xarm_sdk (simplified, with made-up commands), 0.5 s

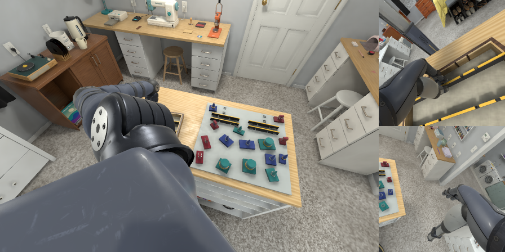R 496 -114 1337, 0 0 -100, 100 0 0, 96, tips 15 -12 123, 21 106 124, 4 106 125, -13 107 122, -28 104 102. L 123 590 895, -2 0 -100, 59 81 -1, 0, tips 15 -37 125, 24 -52 126, 6 -53 126, -10 -41 59, -21 -40 54. Base. Head 62 54. Camera 84 64 1574, 28 51 -81, 88 -47 0
right.set_servo_cartesian([495.8, -113.7, 1336.7, -180.0, 0.0, 90.0])
right.set_gripper_position(850)
right.move_thumb(14.9, -12.1, 123.1)
right.move_index(21.1, 105.7, 124.2)
right.move_middle(3.9, 106.3, 125.3)
right.move_ring(-12.5, 106.7, 121.6)
right.move_little(-28.1, 104.4, 102.2)
left.set_servo_cartesian([122.8, 590.3, 895.1, -179.6, -0.8, 144.1])
left.set_gripper_position(0)
left.move_thumb(14.9, -37.4, 125.3)
left.move_index(24.4, -51.7, 126.2)
left.move_middle(6.5, -53.0, 126.0)
left.move_ring(-10.2, -41.0, 59.4)
left.move_little(-21.3, -40.3, 53.9)
base.move(0.0, 0.0, 0.0)
head.move(61.8, 54.2)

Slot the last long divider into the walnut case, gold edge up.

right.set_servo_cartesian([496.1, -113.8, 1336.5, -180.0, 0.0, 90.0])
left.set_servo_cartesian([122.7, 589.7, 892.3, -179.6, -0.9, 144.1])
left.move_thumb(16.1, -46.5, 122.8)
left.move_index(23.1, -47.2, 124.9)
left.move_middle(5.8, -49.0, 124.3)
left.move_ring(-10.0, -40.8, 60.1)
left.move_little(-20.6, -39.8, 54.4)
head.move(61.7, 54.2)
